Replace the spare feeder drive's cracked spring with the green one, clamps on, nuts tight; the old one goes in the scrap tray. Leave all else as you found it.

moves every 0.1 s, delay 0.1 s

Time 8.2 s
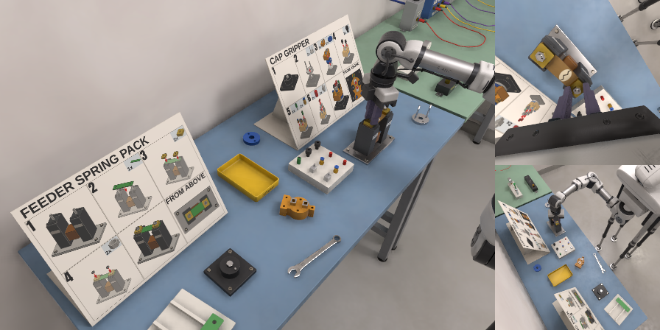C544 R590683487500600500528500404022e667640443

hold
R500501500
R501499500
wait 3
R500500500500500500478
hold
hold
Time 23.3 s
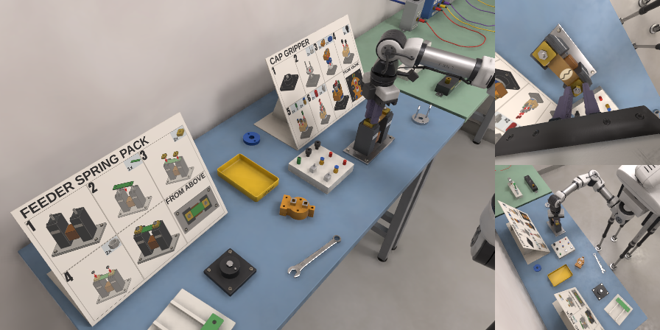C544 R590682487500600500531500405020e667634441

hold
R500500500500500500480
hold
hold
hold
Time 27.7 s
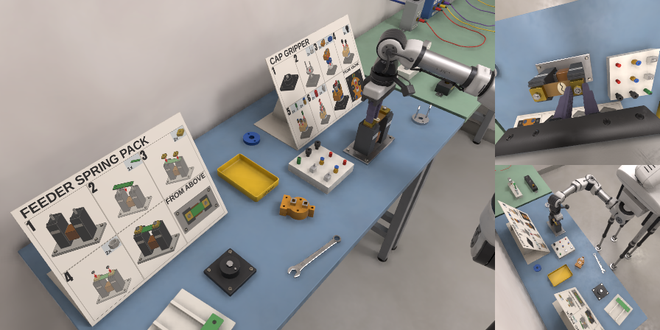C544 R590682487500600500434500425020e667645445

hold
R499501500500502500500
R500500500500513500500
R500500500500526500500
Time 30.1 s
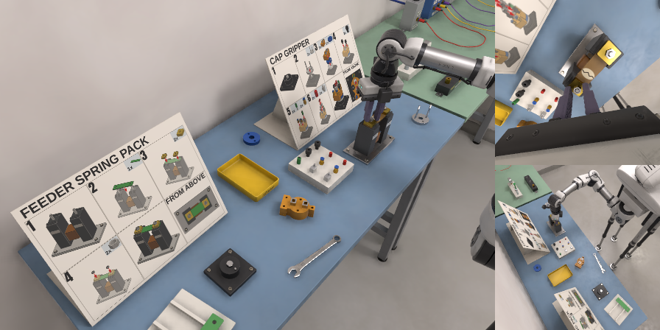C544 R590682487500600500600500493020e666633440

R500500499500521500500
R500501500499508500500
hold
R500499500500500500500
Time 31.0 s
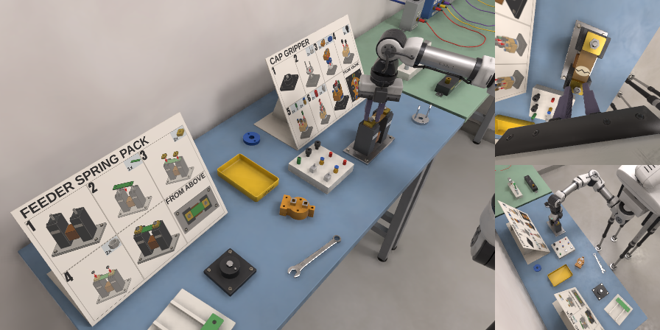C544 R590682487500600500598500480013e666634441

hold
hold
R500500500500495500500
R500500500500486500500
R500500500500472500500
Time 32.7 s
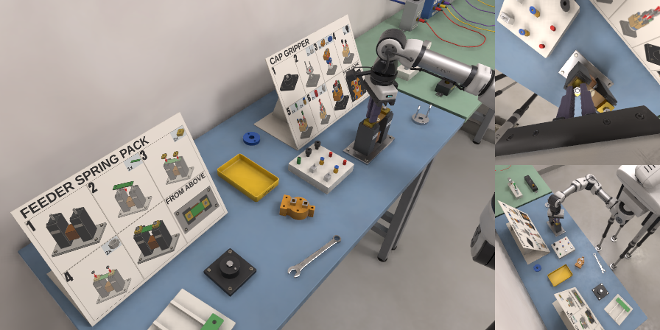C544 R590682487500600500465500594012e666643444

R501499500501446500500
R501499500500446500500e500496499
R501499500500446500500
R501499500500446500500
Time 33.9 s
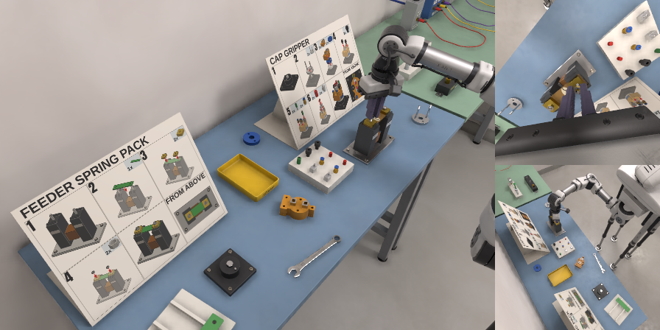C544 R590679487500600500405500468012e666642444

hold
R501493497500503500500
R503488493500508500500
R506491485500520500500
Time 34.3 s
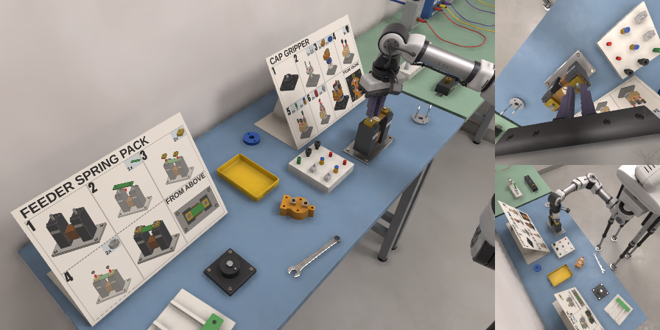C544 R591676485500600500403500475012e667641443

R509499477500532500500
R510508472499543500500
R511514471499550500500e521486481
R510520473499553500500
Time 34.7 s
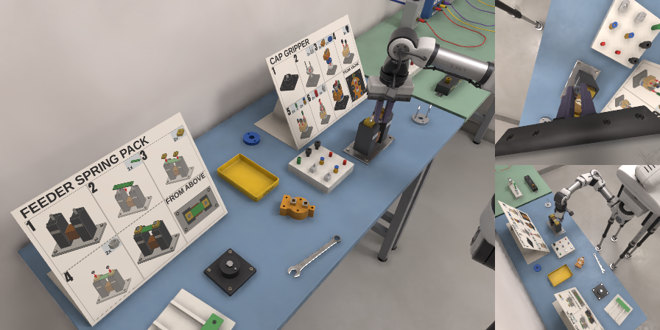C544 R594680475500600500407500536012e674636437

R509524475499554500500e517500488
R508528479499555500500e516508492
R506530483499555500500e514514496
R505531487500555500500e511512497
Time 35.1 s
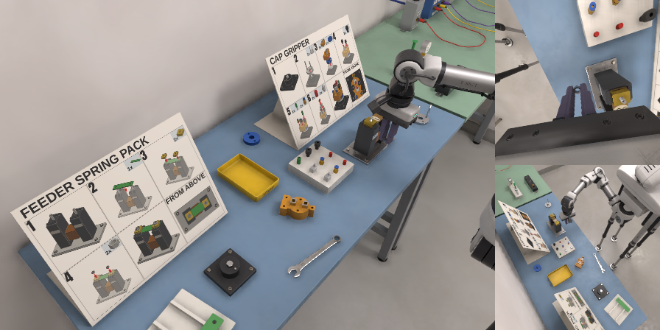C544 R597689467500600500448500586012e680637433

R503533490500555500500e509508497
R503534493500554500500
R502535495500552500500
R501533496500542500500
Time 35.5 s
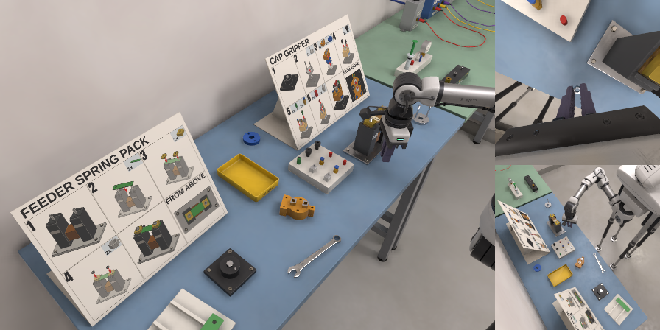C544 R598703464500600500520500598012e682639432

R501530498500529500500
R501523499500515500500
R500517499
hold
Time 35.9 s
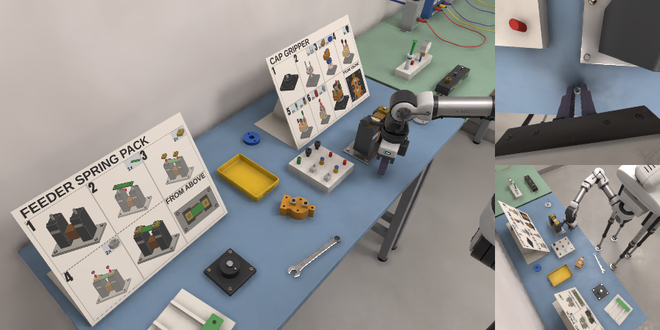C544 R598714463500600500546500589012e682640433

R500503500500500500500
hold
hold
R500501501500500500514
R500501501500500500513
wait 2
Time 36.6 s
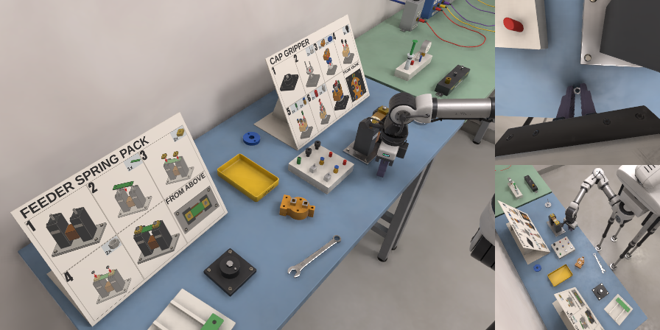C544 R598714463500600500546500589023e682640433

R500500500
hold
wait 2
R500492500
R500482500500502500500
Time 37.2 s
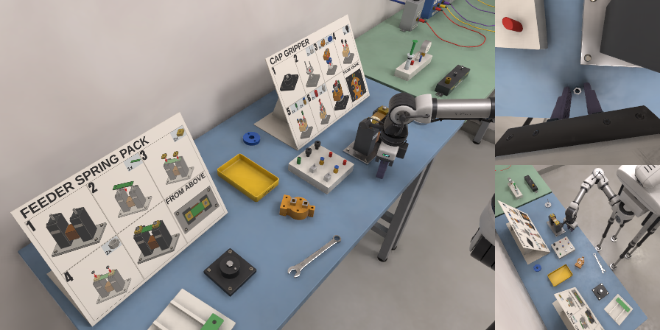C544 R598712463500600500546500589025e682640433

R500470502500512500500e503498497
R500463504500524500500e502501499
R501459507500538500500e501501500
R502458510500549500500e497497501
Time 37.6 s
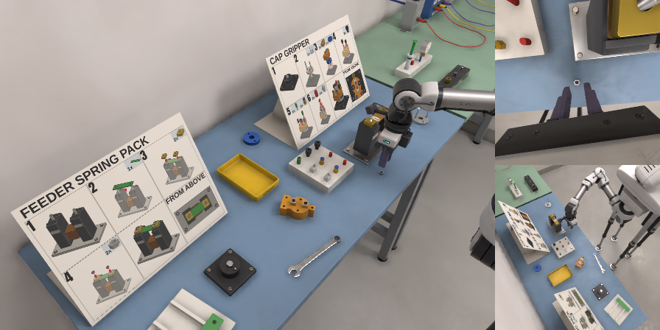C544 R599697465500600500577500564025e683639432

R502459514499554500500e494492501
R502461520499555500500e491490502
R503465526500556499500e489489503
R503469531500556499500e487492506
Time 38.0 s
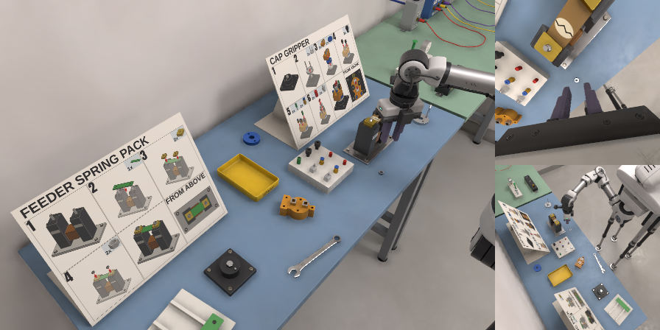C544 R600683472500600500600500502025e680636432

R504474536500556500500e486494508
R504479539500555500500e484499511
R505485541500555500500e483500512
R505489541500553500500e481496510
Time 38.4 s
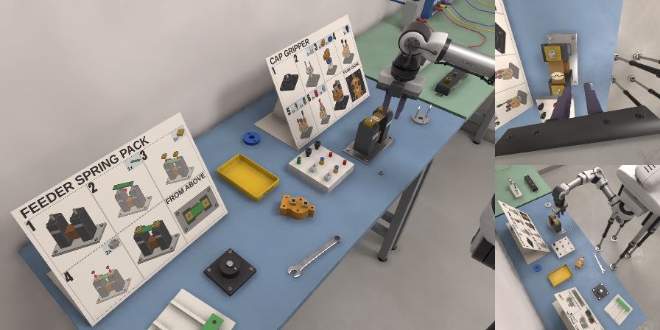C544 R602674489500600500566500425025e674635437

R505494539500545500500e482494508
R504501534500535499500
R503509524501521499500
R502514513501509500500
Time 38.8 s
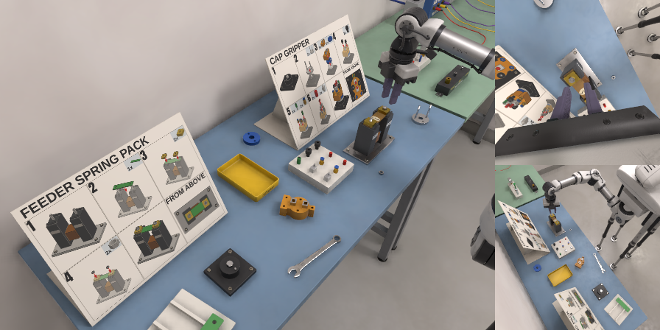C544 R604675501500600500529500404025e667633440

R501511504501502500500
hold
hold
R500500500
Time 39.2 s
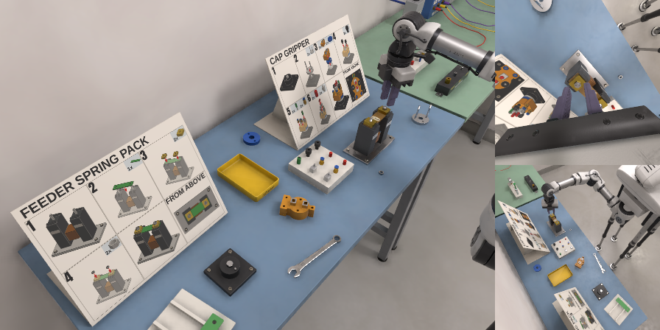C544 R604677502500600500528500404025e668634440

hold
R500504500
R499510500
R499515500
R500515500
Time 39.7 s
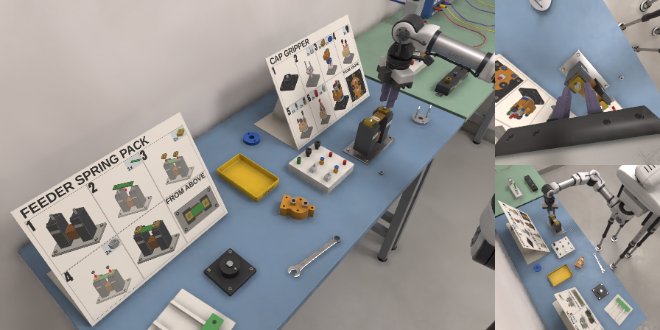C544 R603681502500600500529500404025e668636441

R500511500
R500505500
hold
hold
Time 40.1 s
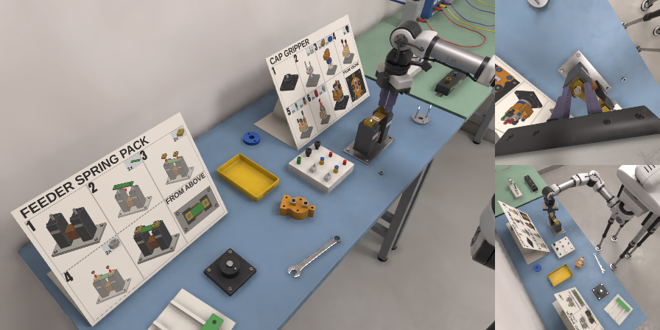C544 R604683502500600500529500404025e669637441

R500500500500500500475
hold
hold
hold
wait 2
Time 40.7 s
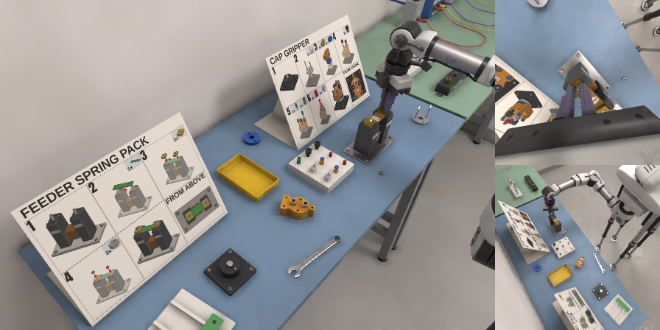C544 R604683502500600500529500404012e669637441

R500500500500498500500
R500500500500487500500
R500500500500474500500
R500500500500458500500
R500500500500447500500
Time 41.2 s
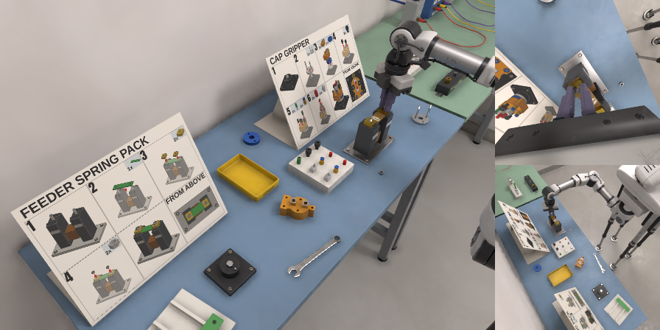C544 R604683502500600500558500418012e669639441

R500500500500441500500
R500500500500440500500
R500500500500440500500
R500500500500441500500
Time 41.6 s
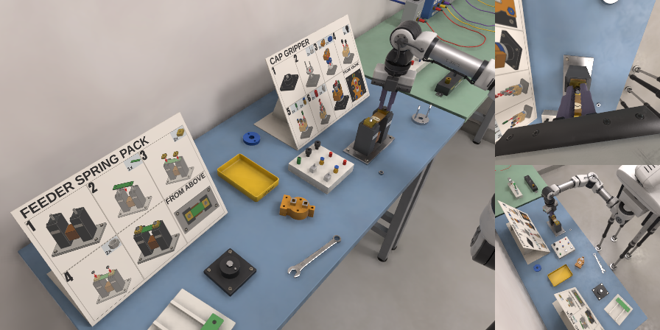C544 R603683502500600500597500477012e669643443

R500500500500441501500
R500500500500440501500e501501500
R500500500500440500500
R500500500500440500500
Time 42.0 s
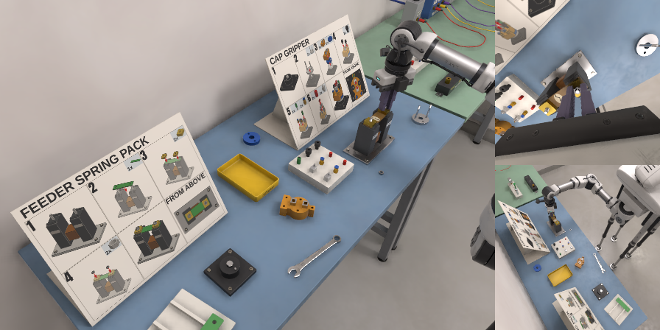C544 R603683502500600500576500565012e669644443

R500500500500440500500
R500500500500440500500e500494498
R501500500500441500500
R501500500501441500500
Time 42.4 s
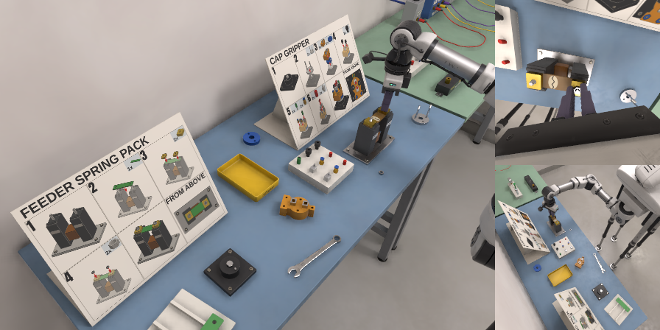C544 R603683502500600500504500600012e669644443

R501500500500440500500e500503501
R500500500500440500500e500494498
R500500501500440500500
R500500501500440500500
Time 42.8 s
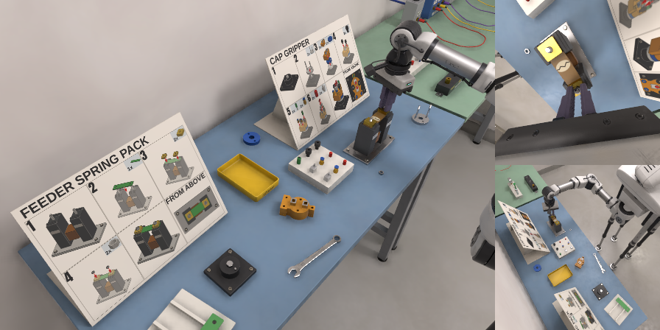C544 R603683502500600500436500577012e669644443

R501500501500440500500e500504501
R500500501500441500500e501494497
R500500501501441500500
R500500501501442500500
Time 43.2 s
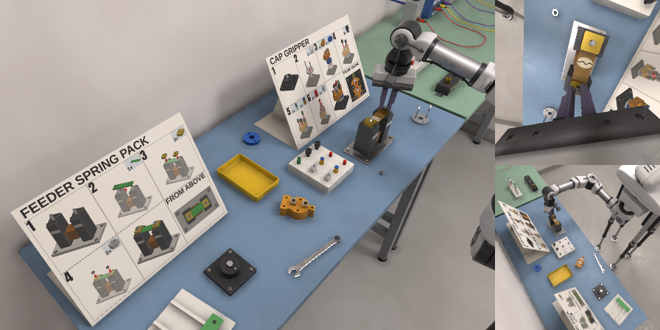C544 R603683502500600500400500495012e669644443

R500500501501450500500
R500499501500462500500
R500500501500478500500
hold
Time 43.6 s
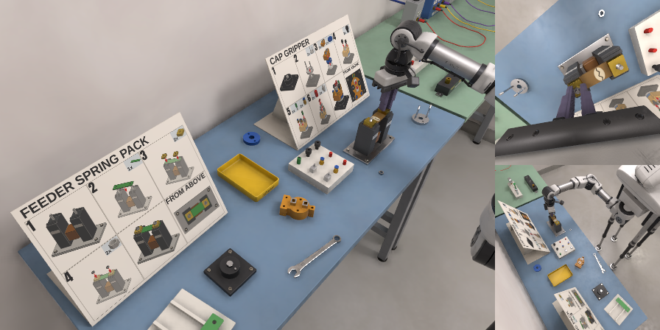C544 R604683502500600500416500445012e669647444

hold
hold
R500500501501501500514
R500500501501501500508
hold
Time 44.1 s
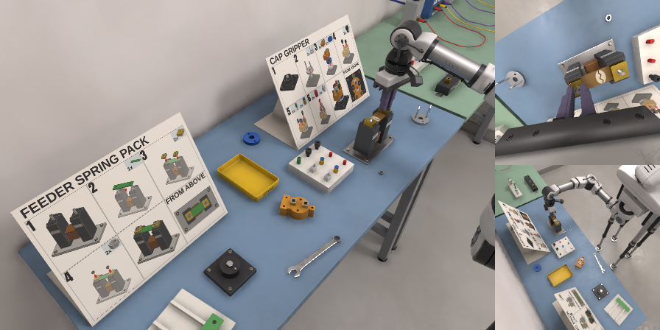C544 R604683502500600500418500442012e669647444

hold
hold
R500499500500500500500
R500499500500510500500
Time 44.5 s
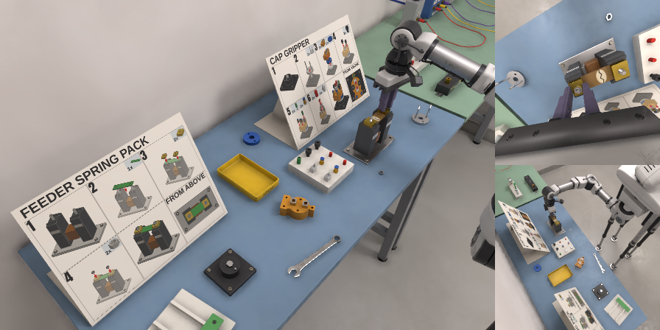C544 R604683502500600500418500443020e669647444

R500500500500527500500
R500500500500544500500
R500500499500554500500
R500500500500558500500
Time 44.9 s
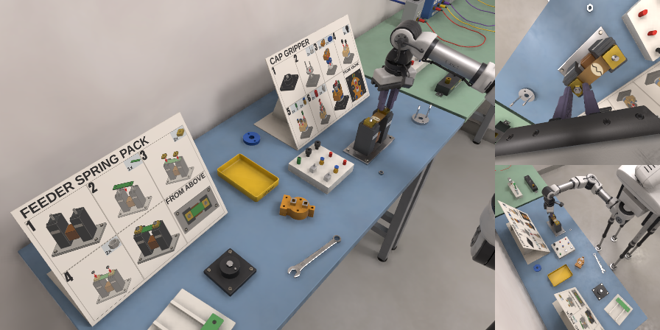C544 R604683502501600500400501491020e669644443

R500500500500560501500
R500500500500560501500
R500500500499560500500
R500500500499560500500e498485495
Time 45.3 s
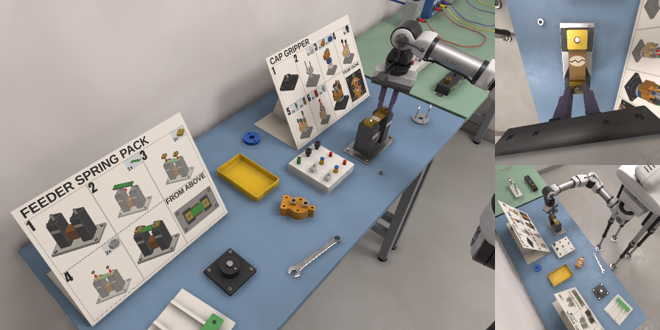C544 R604683502500600500426500568020e669641442

R500500500500560500500
R500500499500560500500
R500500499500559500500
R500500501500559500500e500497499
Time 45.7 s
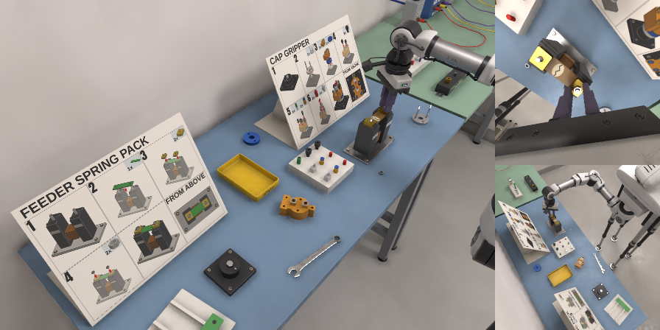C544 R604683502500600500500500600020e668635440

R500500500500560500500e501501500
R500500500500560500500
R500500500500560500500e500501500
R500500500500560500500
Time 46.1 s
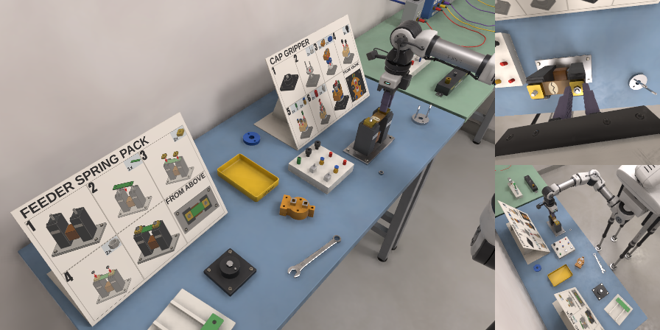C544 R604683502500600500581500559020e668634440

R500501500500560500500e500502501
R500500500500560500500e501502501
R499500500500560500500
R500500500500560500500e500501500
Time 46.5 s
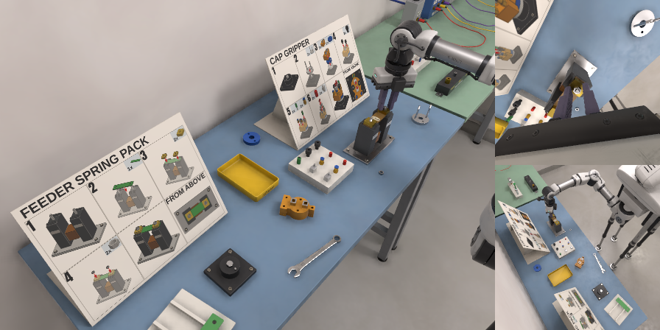C544 R604683502500600500599500490020e668635440

R500500500500559500500e500501500
R500500500500559500500
R500499500500560500500e500501501
R500500500500558500500
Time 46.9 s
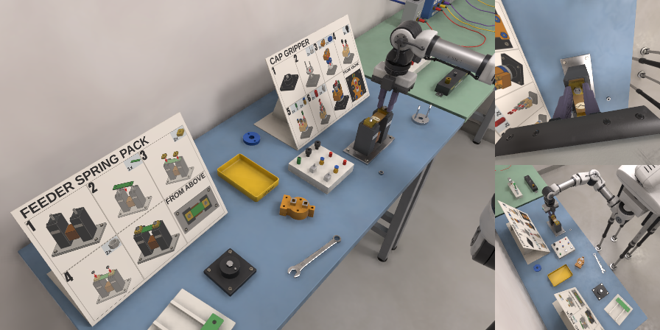C544 R604682502500600500560500420020e668634440

R500501500499553500500
R500500500499539500500
R500499500500520500500
hold
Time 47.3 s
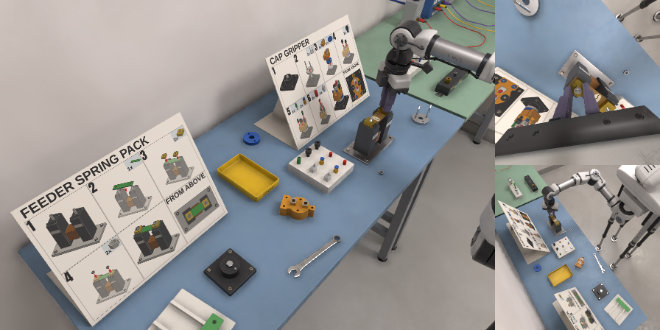C544 R603683502500600500508500400020e668632439

hold
hold
R500500500500500500480
hold
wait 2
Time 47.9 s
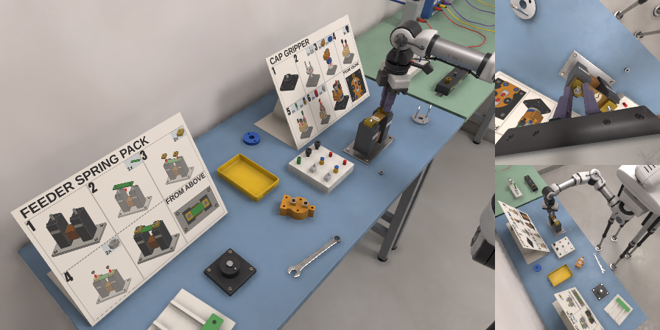C544 R604683502500600500508500400013e668632439

hold
hold
R500500500500497500500
R500500500500481500500
R500500500500464500500
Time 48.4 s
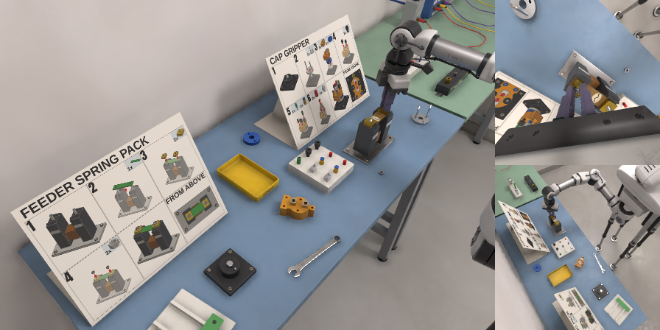C544 R604683502500600500512500401012e668633439

R500500500500450500500
R500500500501444501500
R500500500501441501500
R500500500500440500500
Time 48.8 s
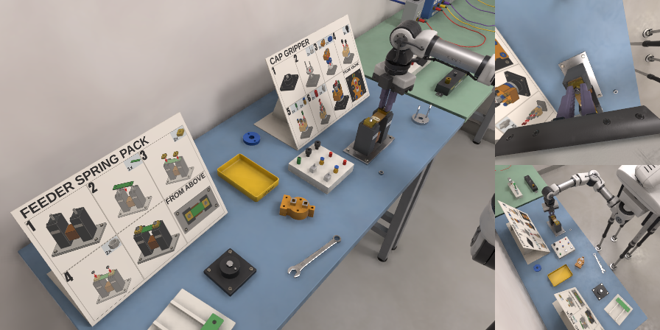C544 R604683502500600500580500439012e669638441

R500499500500440500500
R500499500500440500500
R500499500500440500500
R500499500501440500500
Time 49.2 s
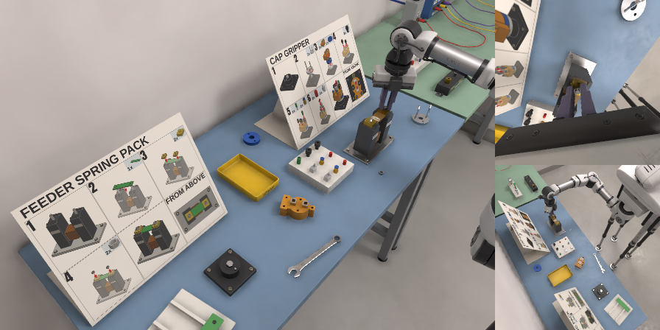C544 R603683502500600500600500508012e669642443

R500499500501440500500
R500499500500441500500e501505501
R501499500500441500500e500499500
R501499500500440500500
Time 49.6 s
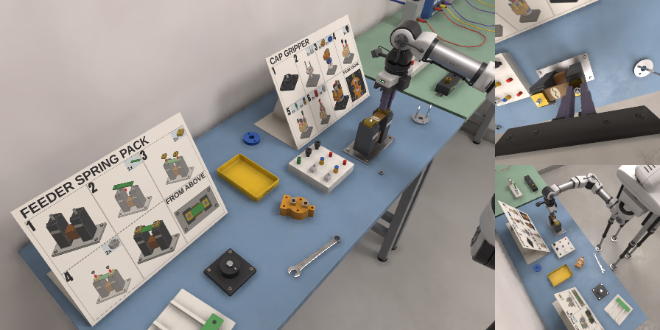C544 R603683502500600500553500585012e669644443

R501499500500440500500
R501499500500440500500e500500500
R501499500500440500500e500494498
R501499500500440500500
